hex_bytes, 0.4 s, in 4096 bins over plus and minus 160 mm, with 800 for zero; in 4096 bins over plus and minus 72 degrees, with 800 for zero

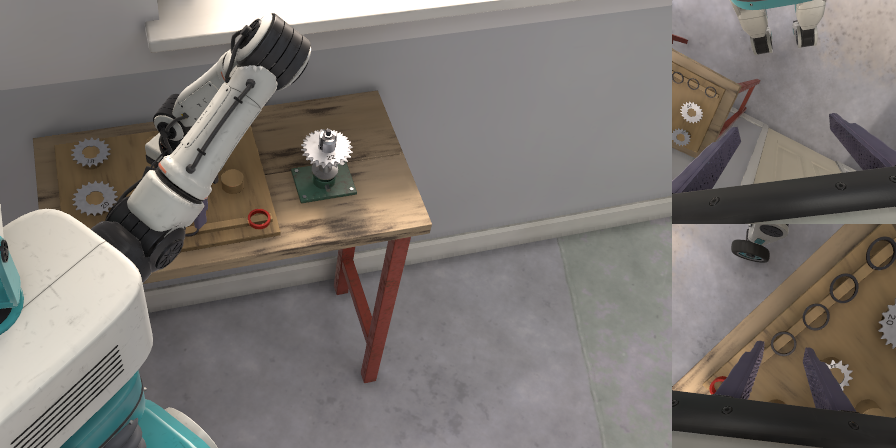R -187 1329 1005, 0 100 0, -82 0 57, 57. L -575 1009 756, 0 100 0, -61 0 -79, 128. Camera 1403, 6 80 60, 100 -7 0

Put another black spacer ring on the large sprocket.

8027FC9208008008008E5800800800800800800000
